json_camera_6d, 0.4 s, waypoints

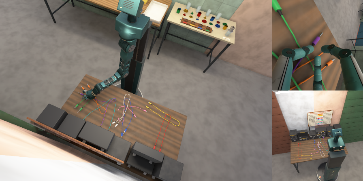R -512 34 1433, -73 -4 68, 16 -98 11, 23, tips 0 -20 152, 17 10 152, -17 10 152. Base. Camera 1374, 11 -47 -88
{"arm": {"position": [-0.512, 0.034, 1.433], "rotation": [-0.661, -0.191, -0.726, 0.160, -0.981, 0.113], "gripper": 0.023, "thumb": [0.000, -0.020, 0.152], "index": [0.017, 0.010, 0.152], "middle": [-0.017, 0.010, 0.152]}, "base": [0.000, 0.000, 0.000]}

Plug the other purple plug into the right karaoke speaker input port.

{"arm": {"position": [-0.499, 0.037, 1.431], "rotation": [-0.652, -0.199, -0.732, 0.174, -0.978, 0.112], "gripper": 0.023, "thumb": [0.000, -0.020, 0.152], "index": [0.017, 0.009, 0.152], "middle": [-0.017, 0.009, 0.152]}, "base": [0.000, 0.000, 0.000]}
